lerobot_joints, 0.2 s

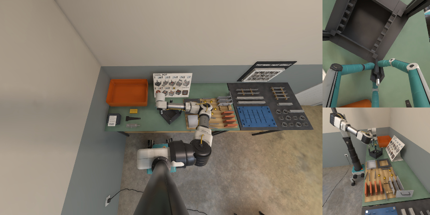R joints 59 30 -84 116 61 -93 -43, 456 -30 890, 0 0 -100, -60 80 0, 11, tips 0 -10 196, 12 2 197, -13 4 197. Torso joints 474. Base. Camera 38 -14 1975, 39 -2 -92, -7 -100 -1
{"j1.pos": 58.6, "j2.pos": 30.2, "j3.pos": -84.4, "j4.pos": 116.1, "j5.pos": 60.6, "j6.pos": -92.6, "j7.pos": -42.7, "grip.pos": 6, "thumb_x.pos": 0.0, "thumb_y.pos": -10.0, "thumb_z.pos": 195.7, "index_x.pos": 12.2, "index_y.pos": 2.2, "index_z.pos": 196.6, "middle_x.pos": -13.1, "middle_y.pos": 4.4, "middle_z.pos": 197.3, "t1.pos": 474.0, "forward.pos": 0.0, "left.pos": 0.0, "turn_left.pos": 0.0}

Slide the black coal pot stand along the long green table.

{"j1.pos": 58.8, "j2.pos": 28.8, "j3.pos": -85.4, "j4.pos": 117.3, "j5.pos": 60.3, "j6.pos": -93.0, "j7.pos": -44.1, "grip.pos": 24, "thumb_x.pos": 0.0, "thumb_y.pos": 16.9, "thumb_z.pos": 183.7, "index_x.pos": -30.9, "index_y.pos": -9.9, "index_z.pos": 174.6, "middle_x.pos": 30.8, "middle_y.pos": -14.8, "middle_z.pos": 173.2, "t1.pos": 474.1, "forward.pos": 0.1, "left.pos": -0.1, "turn_left.pos": 0.0}
